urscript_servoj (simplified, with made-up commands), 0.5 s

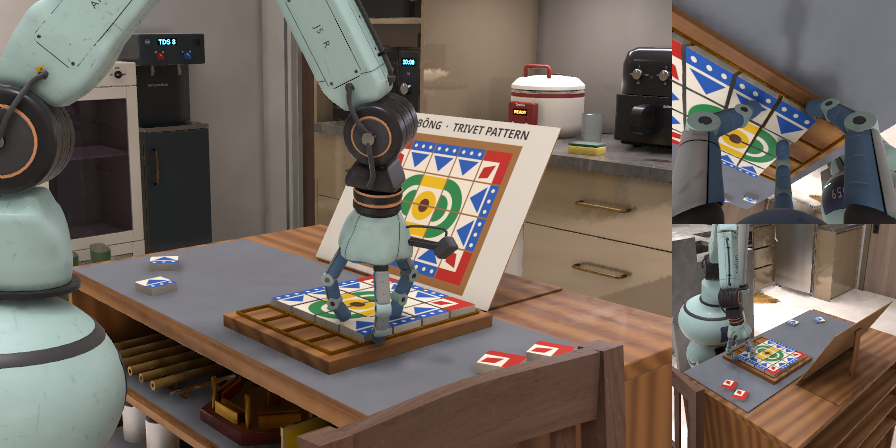R joints 34 26 121 29 31 121, 352 -192 52, 9 16 -98, -100 1 -9, 59, tips 0 -38 147, 33 18 146, -33 17 147. Torso joints 286. Base. Camera -385 -1038 418, 61 76 -21, 78 -63 0
servoj([0.5884, 0.4544, 2.1124, 0.5105, 0.5413, 2.1104])
rq_move(148)
set_thumb([0.000, -0.038, 0.147])
set_index([0.033, 0.018, 0.146])
set_middle([-0.033, 0.017, 0.147])
set_torso([0.286])
set_base([0.000, 0.000, 0.0000])

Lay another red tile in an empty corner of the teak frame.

servoj([0.5884, 0.4447, 2.1124, 0.5026, 0.5498, 2.1194])
rq_move(125)
set_thumb([0.000, -0.043, 0.147])
set_index([0.038, 0.022, 0.147])
set_middle([-0.038, 0.022, 0.147])
set_base([0.000, 0.000, 0.0001])
